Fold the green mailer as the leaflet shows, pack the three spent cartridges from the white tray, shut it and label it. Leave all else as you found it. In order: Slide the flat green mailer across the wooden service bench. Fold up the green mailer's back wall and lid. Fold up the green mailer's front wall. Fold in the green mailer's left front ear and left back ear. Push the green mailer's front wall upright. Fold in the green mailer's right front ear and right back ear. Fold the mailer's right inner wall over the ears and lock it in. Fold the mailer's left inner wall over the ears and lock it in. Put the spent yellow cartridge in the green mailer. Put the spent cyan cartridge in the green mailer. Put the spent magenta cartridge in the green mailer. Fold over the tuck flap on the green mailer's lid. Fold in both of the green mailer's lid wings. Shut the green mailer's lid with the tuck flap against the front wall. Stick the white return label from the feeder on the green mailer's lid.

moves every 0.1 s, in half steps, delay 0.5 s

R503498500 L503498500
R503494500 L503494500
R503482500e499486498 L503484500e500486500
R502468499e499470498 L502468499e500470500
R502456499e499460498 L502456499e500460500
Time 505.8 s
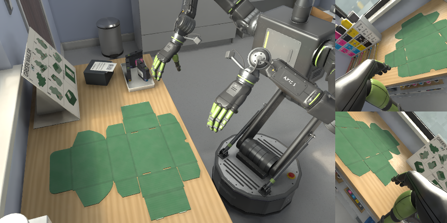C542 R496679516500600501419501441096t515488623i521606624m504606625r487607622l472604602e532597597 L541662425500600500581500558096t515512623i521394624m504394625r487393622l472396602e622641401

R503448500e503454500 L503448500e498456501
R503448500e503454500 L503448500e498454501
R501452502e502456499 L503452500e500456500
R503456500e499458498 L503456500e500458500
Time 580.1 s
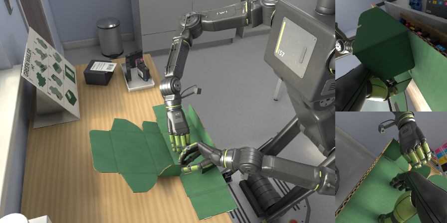C542 R508707439500600499528500404074t516500624i521590625m505590625r488591622l473592608e519627526 L507695400410535472530500405000t515463625i521447626m504448626r487449622l472447609e628676369

L504506502499502496500
L516508506502502486500
L524512510506500478500
L524516512509500474500
L519520513509500471500t502484494m501502499r501502499e493500500
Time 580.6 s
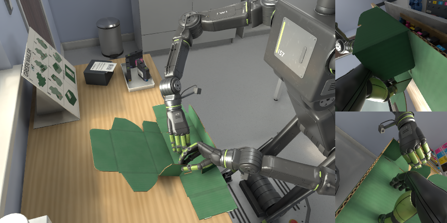C542 R508707439500600499528500404074t516500624i521590625m505590625r488591622l473592608e519627526 L507695400410535472530500405000t515460624i521447626m504447625r487452622l472451609e628676369

L517524513508500470500
L514528512508500470500t504482494i499506497
L505526511508500470500m500500501
L501528509509500469500
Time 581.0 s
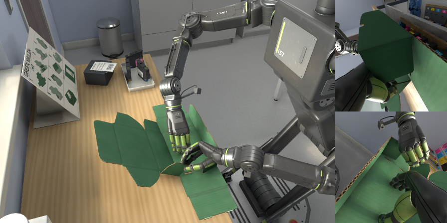C542 R508707438500600499528500404074t516500624i521590625m505590625r488591622l473592608e519627526 L510695401414543473530500404000t515462624i521448626m504448624r487453622l472451609e629676369

L499530508511500470500t507482494i500506498r501505498l500501500
L495530506509498474500
L491530504504498482500
L488532501t505484495i499509497m500502499l501502499
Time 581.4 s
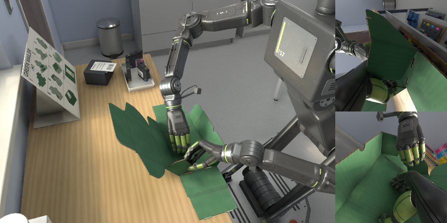C542 R508707439499600499528499404074t515500624i521590625m505590625r488591622l473592608e519627526 L514698404423559476529500404000t512463624i521450625m504449624r487451622l472451609e626676370

L489532498500500497500
L489532495t501486495m500503498r501503499
L493530490
L495528489
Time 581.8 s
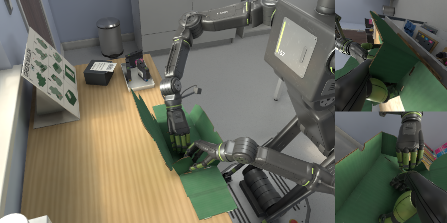C542 R508707439499600499528500404074t515501624i521590625m505590625r488591622l473592608e519627526 L514702407436574481529500404000t514462624i521448626m504448625r487450622l472450610e620676370

hold
hold
hold
R505490506t501512500i500495500m500494500r500492500l500494501e497484510
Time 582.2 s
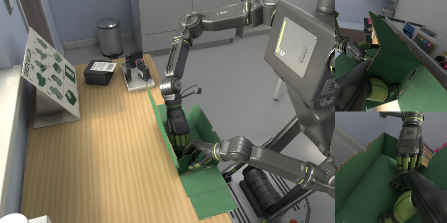C542 R508707439499600499528499404074t515501624i521590625m504591625r488591622l473592608e519627526 L513704409439577482529500404000t517459624i521444627m504448625r487452622l473452609e617677372

R511458509500502500500t501527499i500487500m500490500l500494501
R515424507496510501500t503540493i499479498m500486498r500493500l500495500
R521414515494518499500t503540488i499476496m500484497r500496500l499499499 L497524490497500507500
R522428516492522499500t499488502i500502501m500497501r500495500l500497499
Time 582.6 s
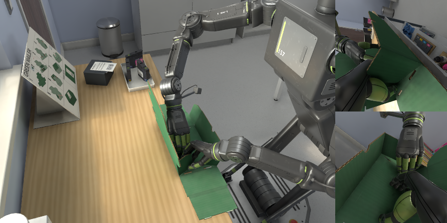C542 R508707439499600499528499404074t515501624i521590625m504591625r488591622l473592608e519627526 L513704409440578482529500404000t517459623i521444627m504448624r488452622l473452609e616677372

R511466509t498472506i501513502m500505502r500499500l499503498
R500494500499504498500t498470506l499503498
R498502497l499503499
hold
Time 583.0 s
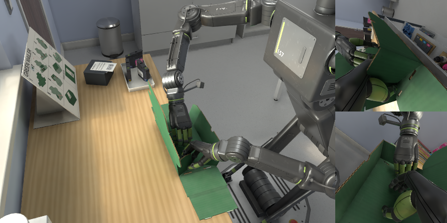C542 R511699441499600499525499403037t516527623i521577625m504581625r488584622l474583611e518619530 L513704409440578482529500404000t517459623i521444627m504448624r488453622l473452609e616677372

L499500498500500500500
hold
hold
Li499511496r501504498
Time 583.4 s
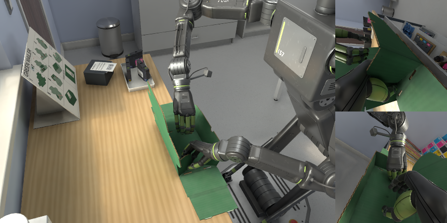C542 R513689443499600495515495401048t515516625i521580626m504580625r488581622l473583610e519612537 L512704408440578481529500404000t517459623i521444627m504448624r488453622l473452609e616677372

hold
hold
L504520499
L504530499
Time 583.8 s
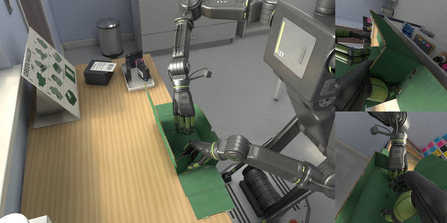C542 R513690443499600495514495401053t515512624i521581625m504581625r488582622l473584609e519612537 L512704408441579481530499404000t517459624i521445627m504448625r487451622l473451609e615677372

L506532498t500487495i499513495r500503498
hold
hold
hold
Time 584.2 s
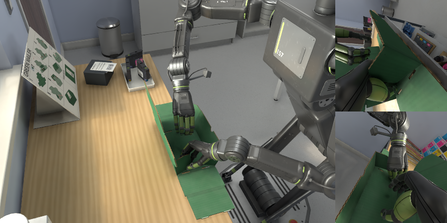C542 R513690443499600495515495401053t515512624i521581625m504581625r488582622l473584609e519612537 L512704408441578481529500404000t517459624i521445627m504448625r488451622l472451609e616677372

R505482504497508500500
R510464510493516500500
R514458512492518499500
R515462511492520499500
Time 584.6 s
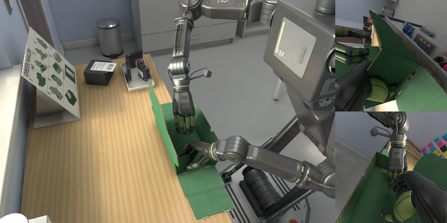C542 R513690443499600495514495401053t515512624i521581625m504581625r488582622l473584609e519612537 L512705409441579482530500405000t517459624i522445627m504448624r487452621l473452609e615677373

R518472512487524499500
R526480509484528502500e523526550 Le517504503
R530486508482532503500e533572555
R528490505481536504500
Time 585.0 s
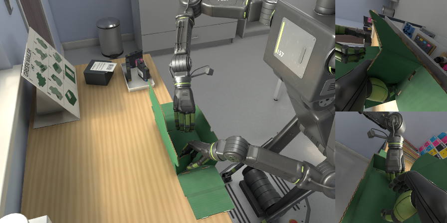C542 R514686444499600492509492401053t515512624i521581625m504581625r488582622l473584609e520609540 L512705409441579482530500405000t517459624i522445627m504448624r487452621l473452609e615677373

R527494503477538506500
R529496496474540509500
R533496494473544510500
R533496491470546509500
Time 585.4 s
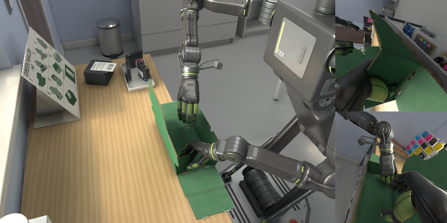C542 R519679446497599483491483402053t515512624i521581625m504581625r488582622l473584609e523609549 L512705409441579482530500405000t517459624i522445627m504448624r487452621l473452609e615677373

R534498485470546509500
R533504481474546511500
R532508479476548515500e558612444
R531520478478548518500e567608429
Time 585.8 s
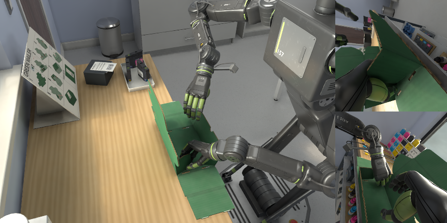C542 R525677446486594469466466412053t515512624i521581625m504581625r488582622l473584609e533629558 L512705409441579482530500405000t517459624i522445627m504448624r487452621l473452609e615677373

R533536474482548520500e578602419
R534546468486548522500e583592410
R531550465488548521500e583576403
R525546462490544520500e571556404
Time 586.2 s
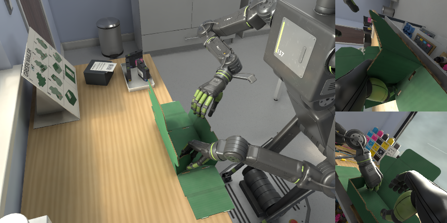C542 R531676444467584457442446438053t515512624i521581625m504581625r488582622l473584609e544653555 L512705409441579482530500405000t517459624i522445627m504448624r487452621l473452609e615677373

R516534461490538517500e556538410
R496522461493524510500
R475512459
R468504469
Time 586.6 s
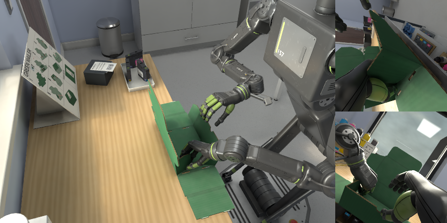C542 R537682440441571462434430471053t515512624i521581625m504581625r488582622l473584609e560674539 L512705409441579482530500405000t517459624i522445627m504448624r487452621l473452609e615677373

R474496484
R481492494
R482492496
R478494494t500504500
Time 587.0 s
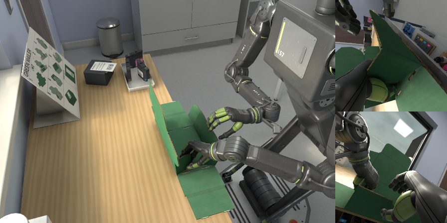C542 R540689432424561476438421495053t515512624i521581625m504581625r488582622l473584609e572683520 L512705409441579482530500405000t516459624i522445627m504448624r487452621l473452609e615677373

R475496493t501506500
R478498494t502509500
R483500497t503511500
Rt504512501 L506528498
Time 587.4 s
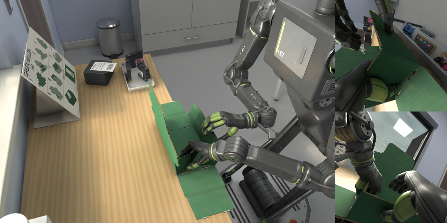C542 R535689428424561476438421495057t515509624i521581625m504581625r488582622l473584609e571683516 L512705409441579482530500405000t516459624i522445627m504448624r487452621l473452609e615677373

Rt504513501
Rt505514501
Rt505515500 L506526498499502496500
Rt506516500 L503526498503502488500
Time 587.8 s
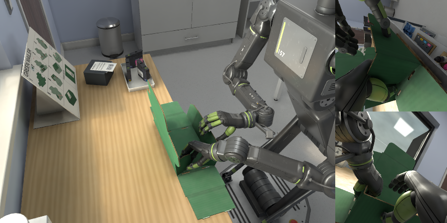C542 R532688427425562476438422495060t513506624i521581625m504581625r488582622l473584609e569683516 L512705408440578482530501405000t516460624i521446626m504448624r487452621l473452609e615677373

Rt505515499 L503524498504500482500
L502522496505500479500
R494498499 L503522498503502483500
R493498500t502505499 L503524498501500487500
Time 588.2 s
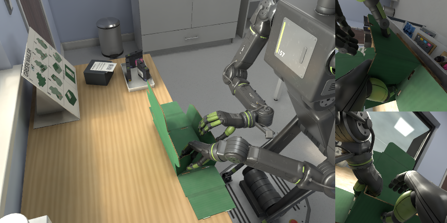C542 R532688427425562476437422494059t513507624i521581625m504581625r488582622l473584609e569682516 L512705408440578482530501405000t516460624i521446626m504449624r487453621l473452609e615677373

R490498500t501504500
R487498502501498502500t500503500
Rt500502500 L506524498497502500500
R491498501500498500500t499502500 L507526500495502504500
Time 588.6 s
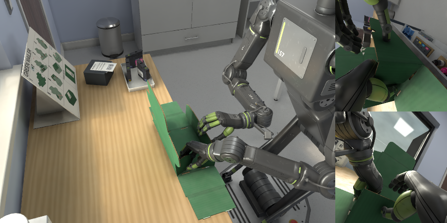C542 R531688427425561476438422495048t517518624i521581625m504581625r488582622l473584609e569682516 L511705408449585485530502405000t517459624i521446626m504449624r487453621l473452609e611676372

Rt499501500 L507526500494500509500
Rt498501500 L509526499492500513500
Rt498501499 L509528499491500514500
Rt498500499 L507528500491500514500
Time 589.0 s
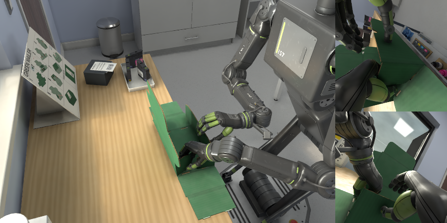C542 R530688427425561476438421494049t517517625i521581625m504581625r488582622l473584609e568682516 L511705408450586486530502405000t517459624i521446626m504449624r487453621l473452609e610676372

L507528500491500509500
R494502502t498500500 L506526498
L506526498496502498500
Rt497500500
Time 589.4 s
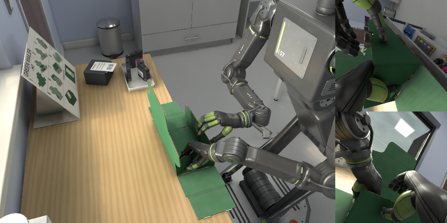C542 R530688427425561475438422493051t517515625i521581625m504581625r488582622l473584609e568682517 L512705408442579483530502405000t516460624i521446626m504449624r487453621l473452609e615677373

hold
L506526498497500500500
R501502522500498500500t498500501e491494526 L506528498497500502500
R508500549498492501500t498500501e489490560 L506528498495500504500
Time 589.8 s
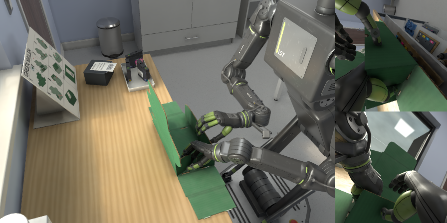C542 R529688427425561475438422494052t516514624i521581625m504581625r488582622l473584609e568682517 L512705409435574481530501405000t516461624i521446626m504449624r487453621l473452609e618678374

R496500580495482496500e478474610 L506530498495500504500
R473500606491472491500t501500500e462444653
R456500620489468491500e457408674
R454500624489466491500e468382668 L506530498495502504500
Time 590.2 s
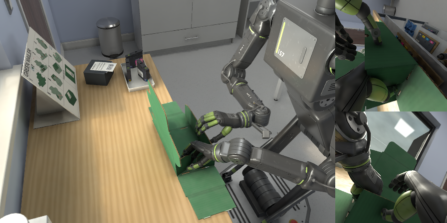C542 R529688429425561475438422493053t514513624i521581625m504581625r488582622l473584609e567681519 L512705408435573481530502405000t516460624i521446626m504449624r487452621l473452609e619678374

R453504616488470479500t501499500e479370646
R449512603491474464500
R448518585493476456500
R447524567493478453500
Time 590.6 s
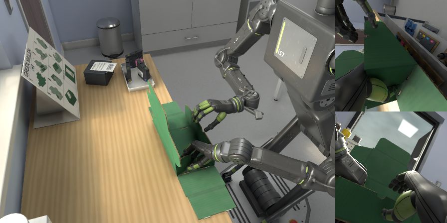C542 R527688446432562461437423487053t514513625i521581625m504581625r488582622l473584609e562675539 L512705409435573480530501405000t517461624i521446626m504449624r487452621l473452609e619678374

R449530539497484451500
R450530509501490447500
R449524485504496450500
R447516471507498455500e430472461
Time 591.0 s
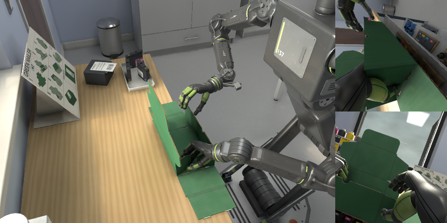C542 R517691470456570443427436478053t515513625i521581625m504581625r488582622l473584609e557648571 L512705409435573480530501404000t517461624i521446626m504449624r487453621l473452609e619678373

R450512462509498464500e419464450
R454506454509500474500e422464443
R469504446507502483500t500502500
R487500441505502489500
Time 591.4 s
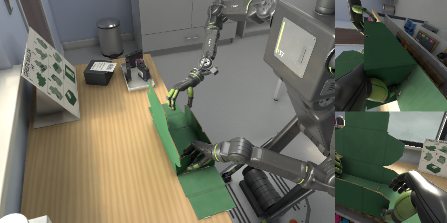C542 R507698476494579439409470470054t515512625i521581625m504581625r488582622l473584609e553633576 L512705409435573480530501404000t517461624i521446626m504449624r487453621l473452609e619678373

R503500439t500503499
R514500441502500499500t501503499
R514498455t501503500
R506496478t502502500
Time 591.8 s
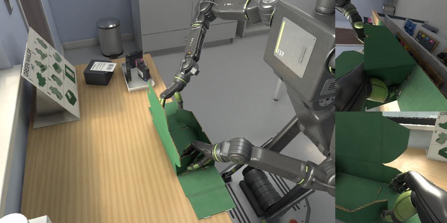C542 R499700468511581443406491468056t515510625i521581625m504581625r488582622l473584609e540628568 L512705409435573480530501404000t517461624i521447626m504449624r487453621l473452609e619678374

R485496523
R460494571500500497500
R449496596501500494500e515444541
R448498599501500492500t500499500
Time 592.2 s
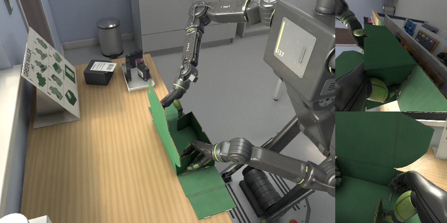C542 R500701456514582444405494468053t514513624i521581625m504581625r488582622l473584609e532628558 L512705409435573480530501404000t517461624i521447626m504449624r487453621l473452609e619678374

R464498570503500493500t500498501
R485498528
Rt500499500
hold
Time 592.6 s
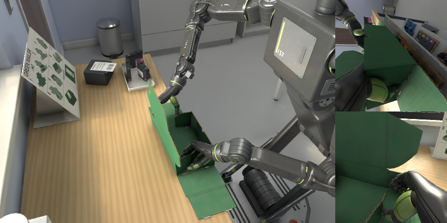C542 R495700465515582445405496468051t515514624i521581625m504581625r488582622l473584609e533626560 L512705409435573480530501404000t517461624i521446626m504449624r487453621l473452609e619678374

hold
hold
hold
R499500496
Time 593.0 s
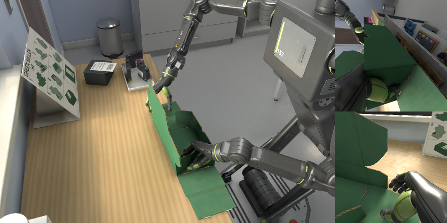C542 R489700477518582446405499468053t515512625i521581625m504581625r488582622l473584609e534617564 L512705409435573480530501404000t517461624i521447626m504449624r487453621l473452609e619678374

hold
R499500496
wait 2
R466504495499492498500
R438506486499484498500
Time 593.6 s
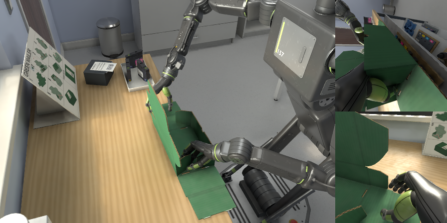C542 R489700477518582446405499468053t515512624i521581625m504581625r488582622l473584609e534617564 L512705409435573480530501404000t517461624i521447626m504449624r487453621l473452609e619678374

R457502464500482500500
R501500450502484499500
R536500471503488500500
R553500501501490502500
R557502508
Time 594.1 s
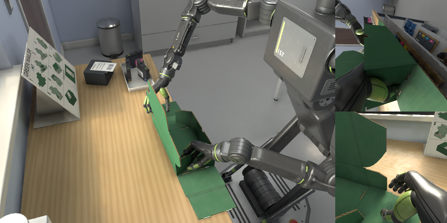C542 R483701476522582446407500462053t515512624i521581625m504581625r488582622l473584609e529614558 L512705409435573480530501404000t517461624i521447626m504449624r487453621l473452609e619678374

R557502494
R548502475502504499500i500498500
R538500460502510499500i500497500
R528500450499514498500
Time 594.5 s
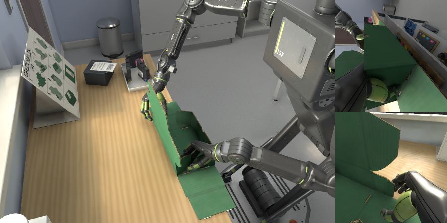C542 R488701471527582450412500453054t515512624i521582625m504581625r488582622l473584609e527613555 L512705409435573480530501404000t517461624i521447626m504449624r487453621l473452609e619678374

R522500445499518498500
R521500440500518500500e495544476
R520500439500516500500e491538470
R518498443500514500500e489532468
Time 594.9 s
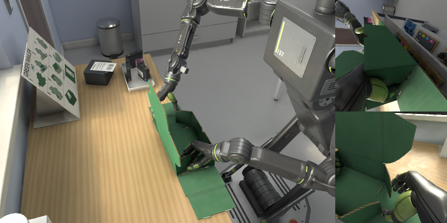C542 R497701468526582449411500455054t515512624i521582625m504581625r488582622l473584609e530616559 L512705409435573480530501404000t517461624i521447626m504449624r487453621l473452609e619678373

R514498455500512500500i500501500e492528471
R501496494e502506499
R485494541498500501500t502499501i500502500e513480532
R472490577503490508500e524462554
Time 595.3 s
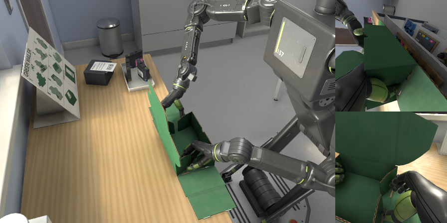C542 R502701457519582446406500467053t514512624i521580625m504581625r488582622l473584609e531626557 L512705409435573480530501404000t517461624i521447626m504449624r487453621l473452609e619678373

R469484594506482515500e533456563
R468480599508478521500e537452562
R472480591509478523500t499500499
R484486553506486515500
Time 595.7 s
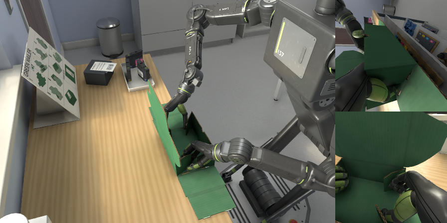C542 R503701452515582445404500473052t515513624i521580625m504581625r488582622l473584609e529630553 L512705409435573480530501404000t517461624i521447626m504449624r487453621l473452609e619678374

R496494515502494506500
hold
hold
R494496526504480512500t500495500i500505500m500506500r500505500l500505500 L509530499
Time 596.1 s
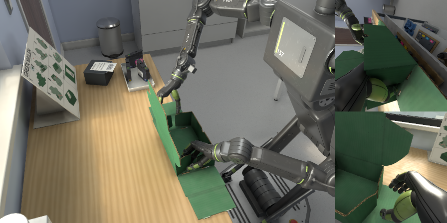C542 R497698473512586450409490460054t516512625i521581625m504581625r488582622l473584609e536621566 L512705409435573480530501404000t517461624i521447626m504449624r487453621l473452609e619678374

R491492553506462523500 L512530499498504504500
R498492563505458531500m500504500
R513498555503464532500 L513530501497504502500
R528506546501476529500 L514530499
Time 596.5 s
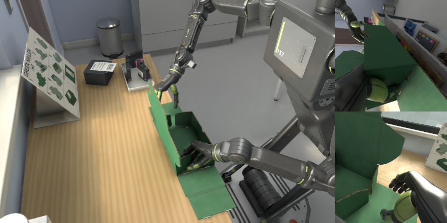C542 R496696478510587452411486456054t515512624i521581625m504581625r488582622l473584609e539618570 L512705409435573480530501404000t517461624i521447626m504449624r487453621l473452609e619678373

R536510536497486527500 L516530501498504504500
R539510534496490525500
R539510534496492525500e548510525
R548518532495490528500e538502519 L516530498497504502500
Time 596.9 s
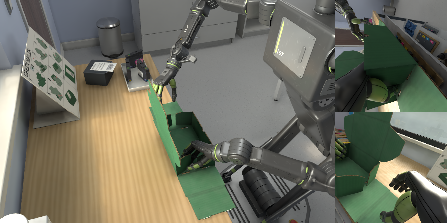C542 R495696489505590457429473435063t515507624i521586625m504586625r488586622l473589609e544615574 L512705409434573481528501404000t517461624i521447626m504449624r487453621l473452609e619678373

R555524532495488531500 L517530500
R559530531495488534500
R559548527483492532500 L516530501498504504500
R557572521468496528500
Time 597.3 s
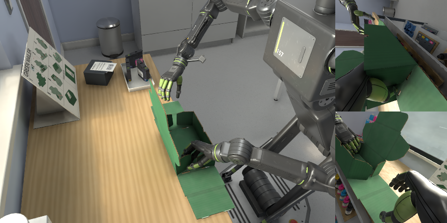C542 R502698497492589455444459428064t515507624i521586625m504586625r488586622l473589609e556621582 L512705409434573482527501404000t517461624i521446626m504449624r487453621l473452609e619677372

R553592509463500524500
R546606499465500520500
R537590493473498514500
R526556491488498504500
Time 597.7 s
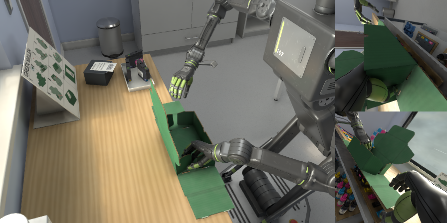C542 R513703504476582448461443428064t515507624i521586625m504586625r488586622l473589609e564622586 L512705409434573483526501403000t516461624i521446626m504449624r487453621l473452609e619677372

hold
Rr504472503
Rr505468503
R513508493r505465502
